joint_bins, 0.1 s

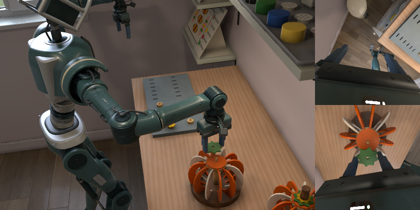R joints 80 93 -77 86 -90 94 88, 350 -593 1041, 0 0 -100, -100 9 0, 57. L joints 108 64 -97 99 -81 98 -145, 453 344 1106, 0 0 -100, 0 -100 0, 110. Torso joints 452. Base. Camera -226 -1319 1902, 37 72 -59, 86 -50 -7

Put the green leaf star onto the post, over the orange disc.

127 129 128 122 128 127 121 109 128 128 128 128 128 128 128 255 128 128 128 128
